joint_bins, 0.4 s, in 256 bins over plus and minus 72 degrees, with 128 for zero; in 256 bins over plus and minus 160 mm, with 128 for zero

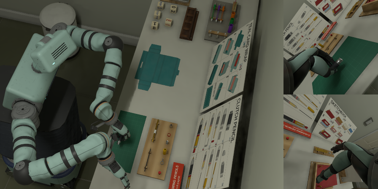R joints 118 93 -75 102 -139 108 -147, 593 -385 192, 0 0 -100, 83 -55 0, 81, tips 13 -10 103, 18 89 104, 3 90 105. L joints 133 20 -94 89 98 -84 119, 532 -147 53, 0 0 -100, -99 15 0, 10, tips 13 -27 104, 18 -49 105, 4 -49 105. Torso joints 93. Base. Camera 794 -969 1777, -11 52 -84, 97 24 2

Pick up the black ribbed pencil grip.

128 128 128 128 128 128 128 255 128 128 128 128 128 128 128 128 128 129 128 129 128 129 127 127 0 128 128 128 128 128 128 128 128 128 128 128 128 128
